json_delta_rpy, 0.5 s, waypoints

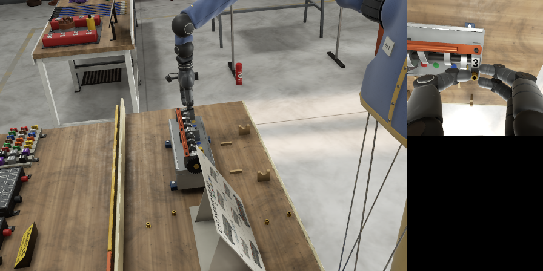R 694 -619 172, 0 0 -100, -2 -100 0, 12, tips 0 -18 159, 15 16 160, -15 17 160. Base. Camera 873 1090 1081, -12 -84 -52, -98 17 -5

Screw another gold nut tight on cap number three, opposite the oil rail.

{"arm": {"position": {"x": -0.7, "y": 0.4, "z": 0.4}, "rotation": {"roll": 0.1, "pitch": 0.0, "yaw": -1.5}, "grip": 0.01, "thumb": {"thumb_x": 0.0, "thumb_y": 5.0, "thumb_z": 0.0}, "index": {"index_x": 0.0, "index_y": -5.0, "index_z": 0.0}, "middle": {"middle_x": 0.0, "middle_y": -5.0, "middle_z": 0.0}}, "base": {"forward": 0.0, "left": 0.1, "turn_left": 0.0}}
